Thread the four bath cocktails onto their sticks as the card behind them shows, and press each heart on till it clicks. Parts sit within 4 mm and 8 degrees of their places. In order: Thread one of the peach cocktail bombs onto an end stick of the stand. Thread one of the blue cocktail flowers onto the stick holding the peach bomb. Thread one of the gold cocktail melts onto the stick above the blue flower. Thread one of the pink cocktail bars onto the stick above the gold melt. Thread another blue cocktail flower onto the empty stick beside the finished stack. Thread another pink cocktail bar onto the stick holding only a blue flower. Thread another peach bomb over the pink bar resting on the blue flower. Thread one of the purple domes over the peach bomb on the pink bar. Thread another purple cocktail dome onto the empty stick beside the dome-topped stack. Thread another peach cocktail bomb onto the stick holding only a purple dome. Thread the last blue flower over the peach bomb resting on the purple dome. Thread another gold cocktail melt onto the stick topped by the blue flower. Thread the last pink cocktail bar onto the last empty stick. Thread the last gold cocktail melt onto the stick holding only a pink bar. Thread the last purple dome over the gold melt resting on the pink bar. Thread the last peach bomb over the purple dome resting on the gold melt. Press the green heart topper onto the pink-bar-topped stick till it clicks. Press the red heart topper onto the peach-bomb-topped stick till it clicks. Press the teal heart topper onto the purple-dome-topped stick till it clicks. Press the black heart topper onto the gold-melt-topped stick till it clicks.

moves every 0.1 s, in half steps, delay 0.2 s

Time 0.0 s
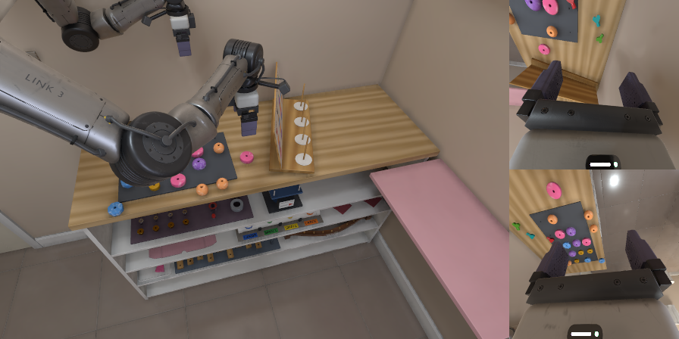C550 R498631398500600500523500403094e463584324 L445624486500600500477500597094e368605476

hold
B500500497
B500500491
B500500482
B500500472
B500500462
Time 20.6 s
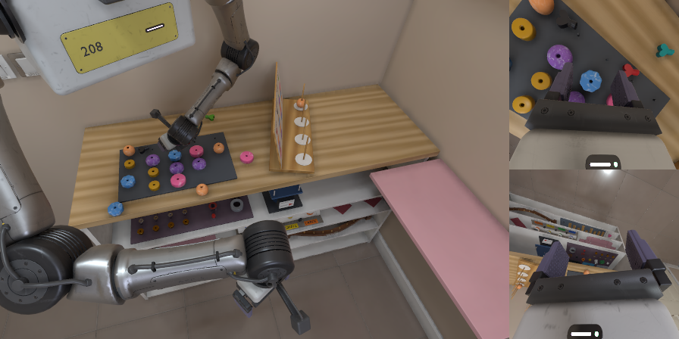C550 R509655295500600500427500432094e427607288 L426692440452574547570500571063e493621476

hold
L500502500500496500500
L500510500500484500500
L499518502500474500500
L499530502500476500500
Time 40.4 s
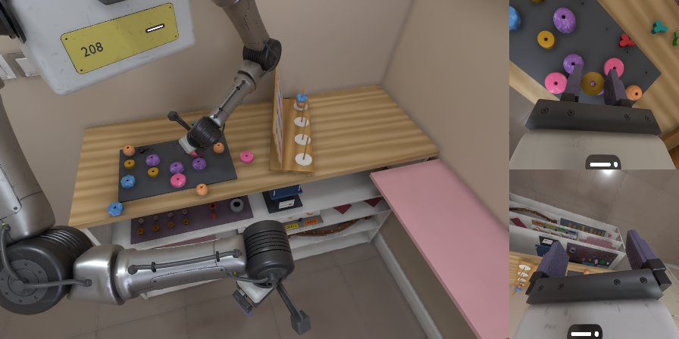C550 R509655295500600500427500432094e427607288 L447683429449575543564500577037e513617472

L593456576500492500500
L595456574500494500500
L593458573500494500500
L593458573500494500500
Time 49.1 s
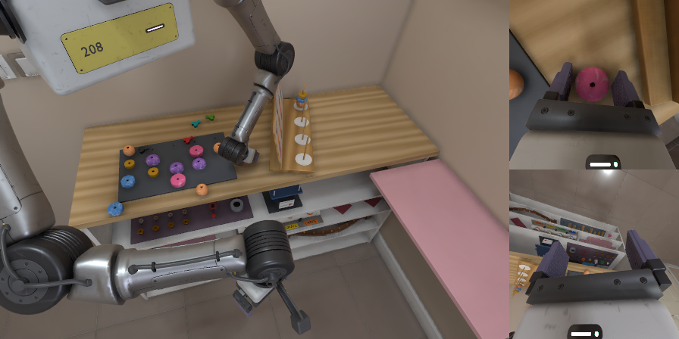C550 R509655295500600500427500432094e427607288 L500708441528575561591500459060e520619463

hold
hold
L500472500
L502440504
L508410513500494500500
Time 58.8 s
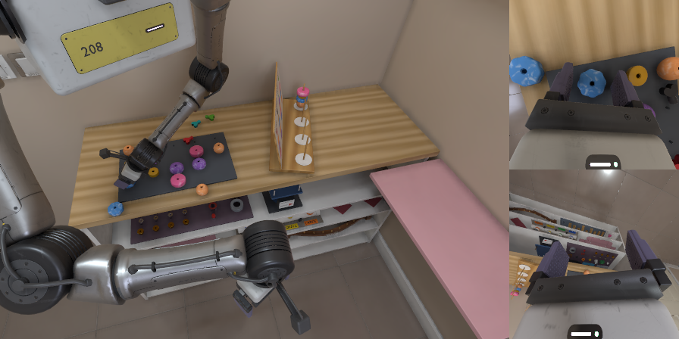C550 R509655295500600500427500432094e427607288 L389704406433574505508500600063e468630458

hold
hold
L500500500500500500482
hold
hold
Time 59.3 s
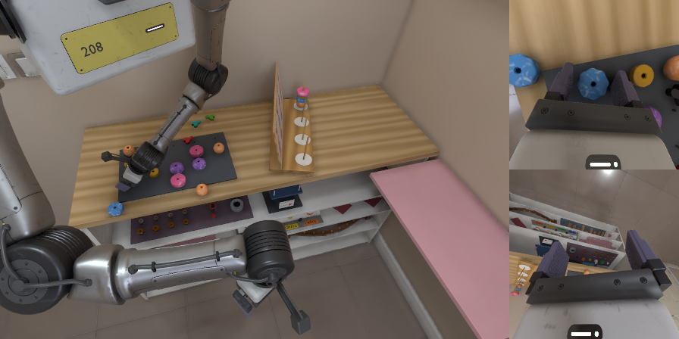C550 R509655295500600500427500432094e427607288 L389706406433574505508500600063e467631456

hold
hold
hold
hold
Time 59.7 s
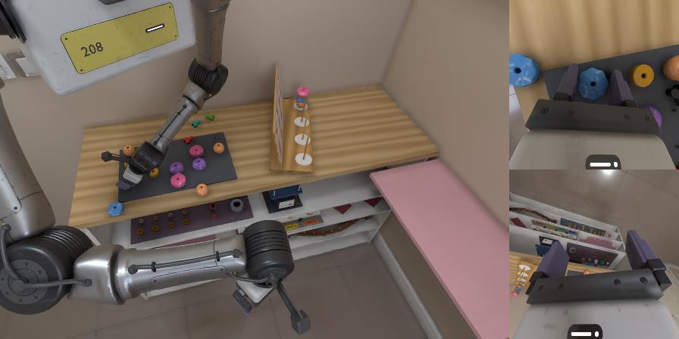C550 R509655295500600500427500432094e427607288 L389706406433574505508500600049e467631456

hold
L503472502e511496512
L513444506e523492530
L545438523e548486550
L579444540500502500500
L605452552500504500500
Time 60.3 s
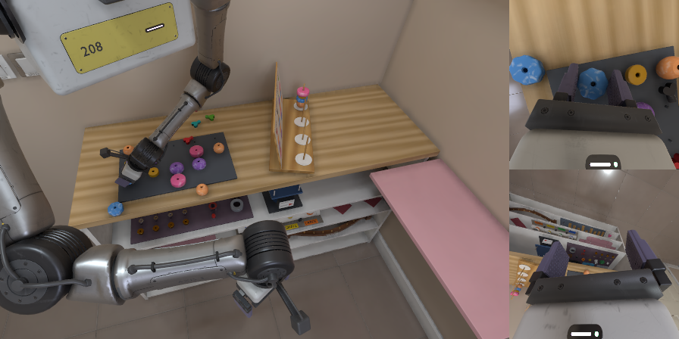C550 R509655294500600500427500432094e427607288 L390700406433574505508500600049e470630459

L611458554
L613460555500504500500
L613460555e606450551
L613462555500504500500
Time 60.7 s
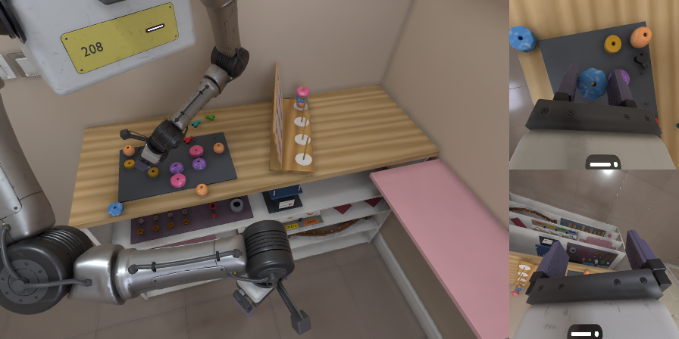C550 R509655295500600500427500432094e427607288 L410690416434574506510500600049e487624473

L613462555502504501500
L611460557502504501500
L611460554500504500500
L611460554
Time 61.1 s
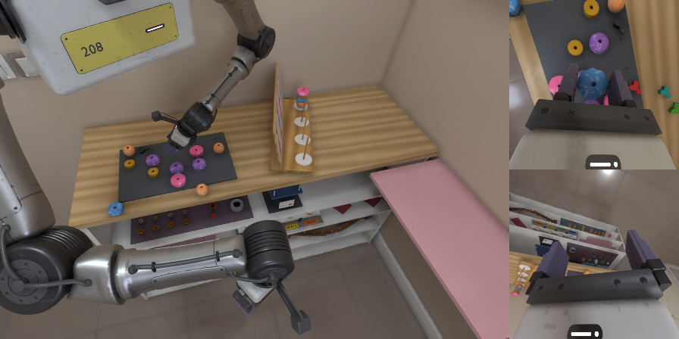C550 R509655295500600500427500432094e427607288 L433681428434574508512500599049e509612483

L611460554500502500500
L610460556500504500500
L610462556500504500500
L611462554500504500500
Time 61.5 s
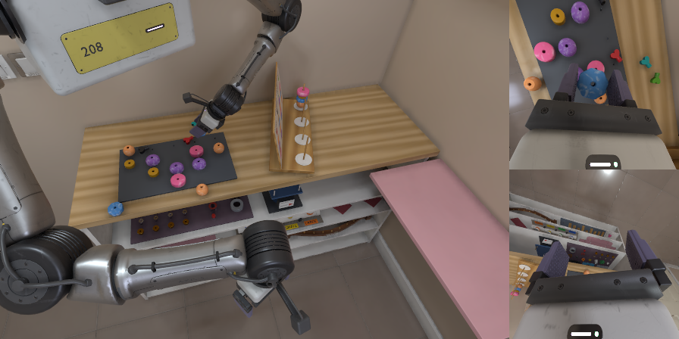C550 R509655295500600500427500432094e427607288 L457672439434574510514500599049e528593490

L608460554500504500500
L608460554500504500500
L610460556
L610460556500504500500
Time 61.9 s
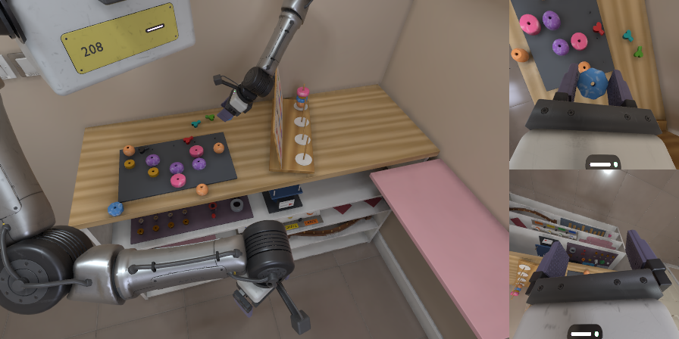C550 R509655295500600500427500432094e427607288 L480664451434574511517500598049e542569491

L608462554
L611468554502504501500
L613476555
L613494555500504500500
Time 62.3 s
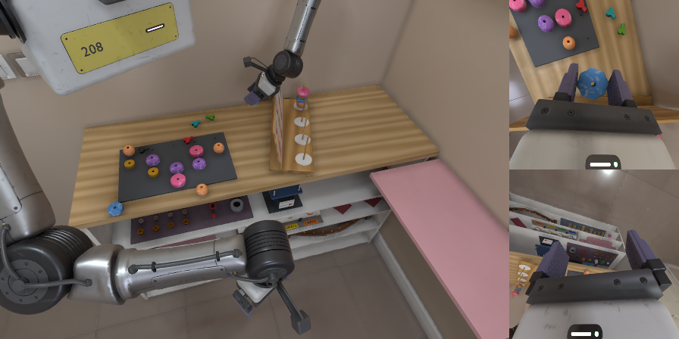C550 R509655295500600500427500432094e427607288 L503655463435575513520500598049e549547490

L611512557
L608534554500504500500
L603548551500504500500
L595554548500504500500
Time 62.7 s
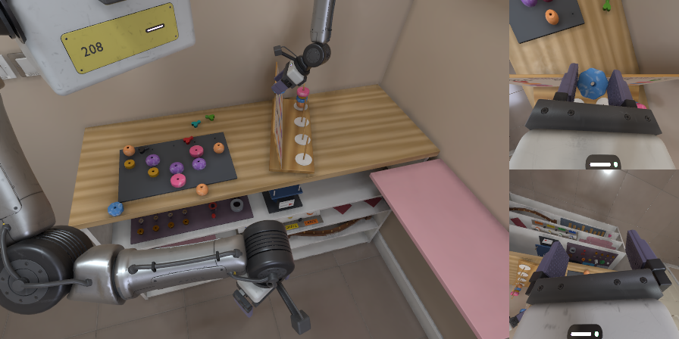C550 R509655295500600500427500432094e427607288 L528653475435574514522500598049e551540488

L588554545501504498500
L564552534
L537546520
L513530509500502500500
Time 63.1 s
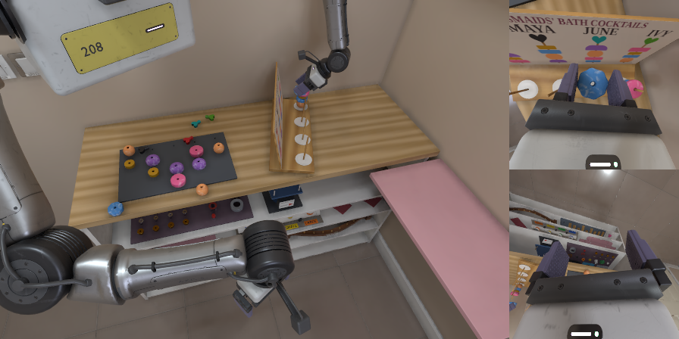C550 R509655295500600500427500432094e427607288 L549663485435574515524500597049e549554489

hold
hold
hold
L500510500
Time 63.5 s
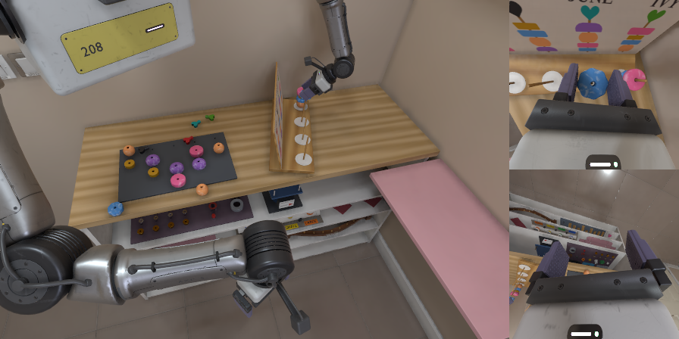C550 R509655295500600500427500432094e427607288 L553670488435574516525500597049e548562488

L503518499
L501522498
L501526498
L500546500
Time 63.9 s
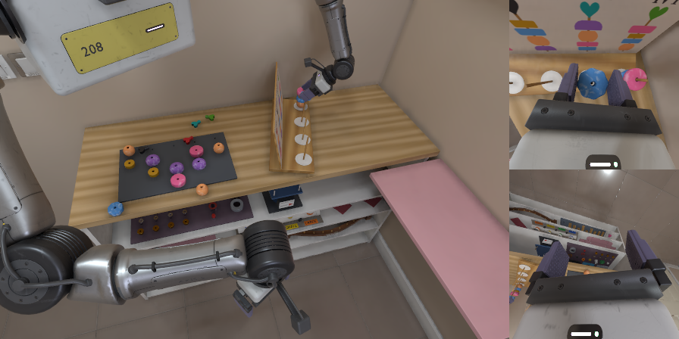C550 R509655295500600500427500432094e427607288 L554671488435574516525500597049e547564488

L500570500
L499580497
L500580500
L502580501
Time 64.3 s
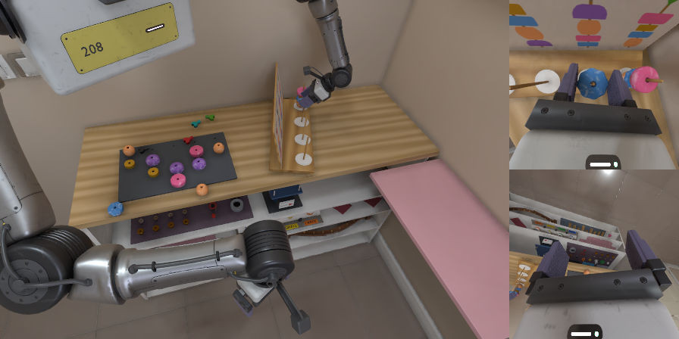C550 R509655295500600500427500432094e427607288 L554681488435574516524501597049e545575486

L500576500
L501556498
L500530500501502498514
L502512501
